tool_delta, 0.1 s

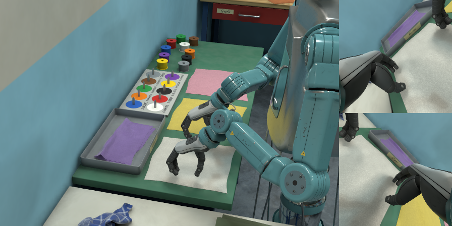R 114 882 1392, 0 100 0, -97 0 22, 46, tips 15 16 125, 21 77 126, 5 77 125. L 70 882 1202, -1 100 0, 97 1 -23, 47, tips 15 -16 124, 22 -78 125, 5 -77 126. Base. Camera 917, 1 49 87, 100 -2 0

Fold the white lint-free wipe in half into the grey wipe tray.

R500497513500500500501t500500500i500500500m500500500 L501502514499501500499t499500500i500500500m500500500 B500500500
